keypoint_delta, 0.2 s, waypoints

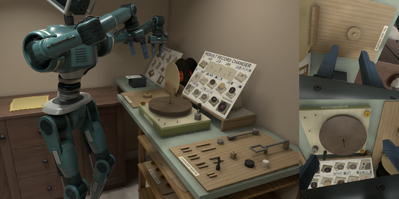R -47 216 1224, 23 96 15, -55 1 83, 110. L 47 283 1575, -3 100 -2, -93 -4 -38, 36. Base. Camera 583, 0 35 94, 100 -1 0

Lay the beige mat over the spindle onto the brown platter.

R500500500 L500500500501500500501500500 B500503491
